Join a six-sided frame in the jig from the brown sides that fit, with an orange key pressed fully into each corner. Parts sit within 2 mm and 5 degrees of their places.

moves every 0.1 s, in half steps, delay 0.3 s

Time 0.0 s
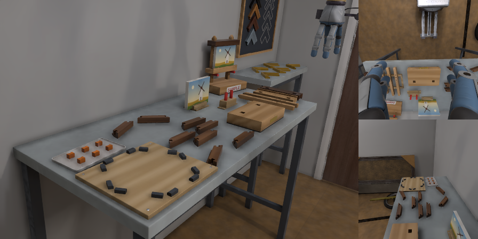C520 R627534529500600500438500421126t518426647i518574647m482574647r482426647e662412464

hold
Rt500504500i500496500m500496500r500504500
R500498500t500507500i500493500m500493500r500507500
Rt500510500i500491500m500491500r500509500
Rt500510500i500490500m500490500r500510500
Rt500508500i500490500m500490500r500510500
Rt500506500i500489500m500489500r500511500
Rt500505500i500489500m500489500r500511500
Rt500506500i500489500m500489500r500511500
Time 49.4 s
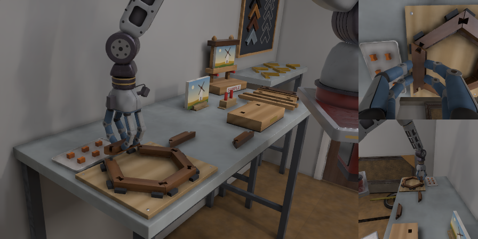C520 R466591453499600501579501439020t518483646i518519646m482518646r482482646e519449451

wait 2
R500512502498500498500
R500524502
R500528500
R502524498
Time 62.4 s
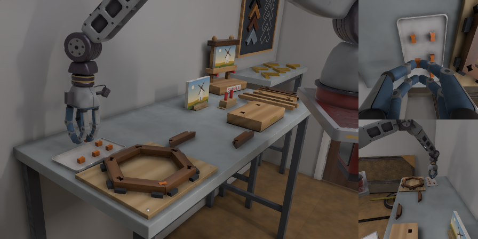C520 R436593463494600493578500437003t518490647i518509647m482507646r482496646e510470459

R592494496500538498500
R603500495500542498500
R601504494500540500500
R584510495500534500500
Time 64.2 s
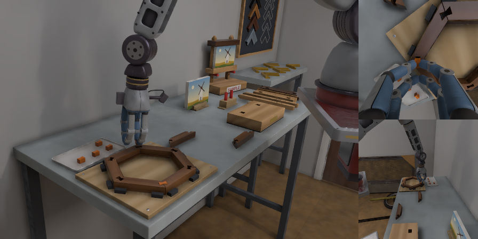C520 R471593461492600497537500407002t518490647i518509647m482507646r482496646e520447457

hold
hold
hold
Rt500508496i500488495m500491496r500509495
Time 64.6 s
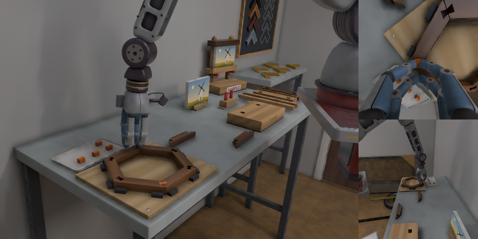C520 R471595461492600497536500407002t518490647i518509647m482507646r482496646e520449457

R500502500500500498500t500503499i500496499m500497499r500503499
Rt500499500i500501500m500501500r500499500
hold
Rt500499500i500501500m500501500
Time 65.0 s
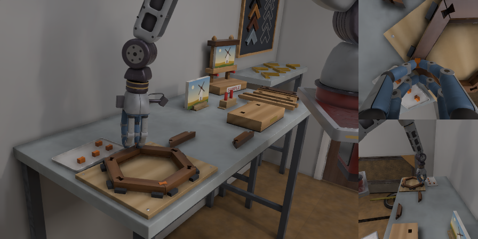C520 R471595461492600497536500407003t518490647i518509647m482507646r482495646e519449457

Rt500499500i500501500r500499500
Rt500497500i500503500m500503500r500497500
Rt500495500i500506500m500504500r500493500
Rt500495499i500506499m500504500r500493500
Rm500503500
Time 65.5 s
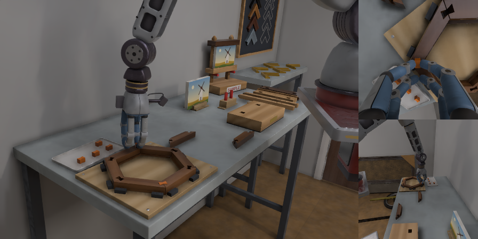C520 R471595461493600497536500407006t518488647i518511647m482509646r482493647e519449457

R500498500t500497500m500502500r500497500
R498488502t500497500i500503500m500505500r500495500
R492478503500496500500t500499500
R471480510500486500500i500501500
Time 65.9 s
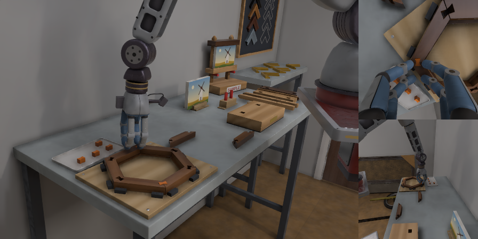C520 R471596461493600497536500407017t518483646i518516646m482513646r482487646e519449457

R449486521500476500500
R424492533500460500500
R409496538500448502500
R407502538500448502500
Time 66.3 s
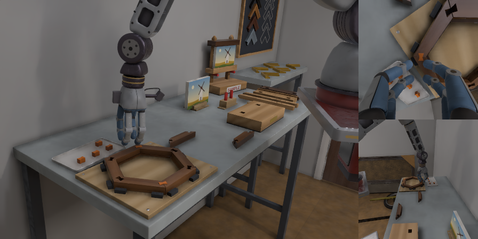C520 R467592463493600497542500409021t518481646i518518646m482518646r482482646e520448458

R418508535500454502500
R436516526498462502500
R453522519498472502500
R471526512500484502500
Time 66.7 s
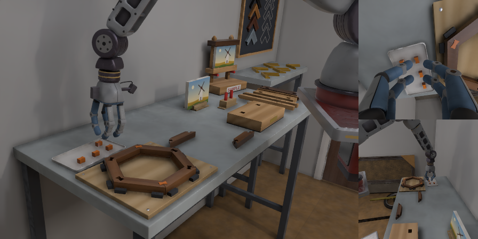C520 R449591470495600494570500429021t518482646i518518646m482518646r482482646e516457462

R486528505
R496518502500498500500
hold
hold
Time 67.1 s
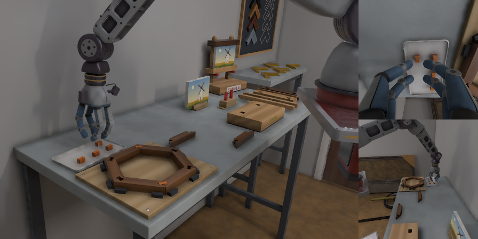C520 R441596474495600493582500442021t518482646i518518646m482518646r482482646e511468465

hold
R502510500
R502518500500502500500t500501500i500499500m500499500r500501500
R500522500t500505500i500496500m500496500r500505500
R498516500
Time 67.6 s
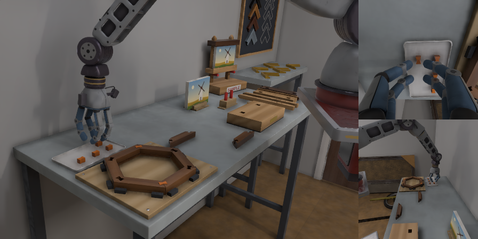C520 R440598474495600493582500443021t518482646i518518646m482518646r482482646e511470466

R498510500t500504500i500496500m500496500r500505500
R500504500t500504500i500496500m500495500r500505500
Rt500504500i500496500r500505500
Rt500504500i500496500m500495500r500505500
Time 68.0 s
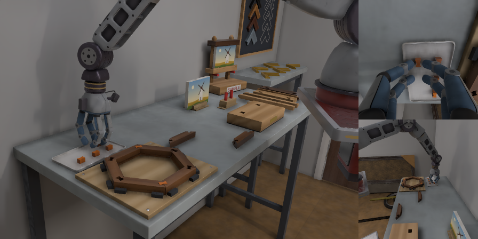C520 R440602474495600493581500442013t518486646i518515646m482515646r482486647e510473466

Rt500504500i500496500m500495500r500505500
R500490500t500499500i500501500m500495500r500505500
R502472500500502500500t500501500i500499500m500498500r500501500
R510454499500512500500t500505498i500493497m500495497r500505497
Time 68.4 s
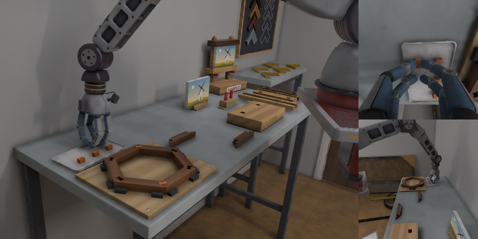C520 R440602474495600493581500442006t518490647i518512647m482510646r482491647e510473466

R522446495500526500500t500509497i500488495m500491495r500510495
R541450491500540500500t500510496i500485494m500488494r500513494
R557460488500554500500i500486494r500512494
R571472485500564500500t500509496r500512494
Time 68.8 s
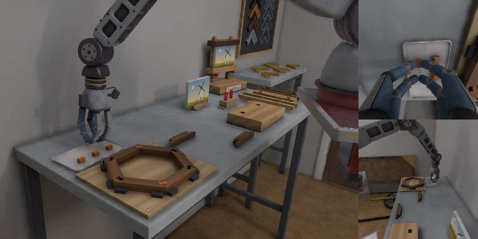C520 R441597474495600493580500439005t518490647i518511647m482507647r482494647e511469465

R579484483500568498500
R583492483500568498500
R583498483500570498500
R583498483500570500500
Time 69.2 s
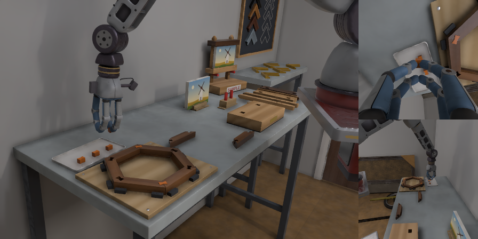C520 R452588472492600495553500415003t518492647i518510646m482506646r482495646e517454463

R583500481500570500500
R585500481500570500500
R583502481500572498500
R583506483500568498500
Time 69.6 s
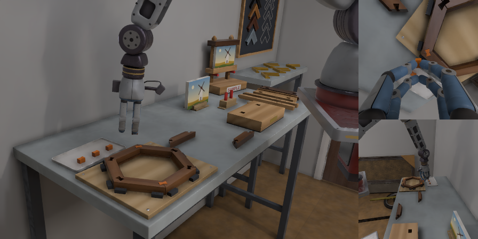C520 R469587468491600499506500400003t518492647i518510646m482506646r482495646e523444460

R579510483500562500500
R567514486498548500500
R545518491498528500500
R522518495
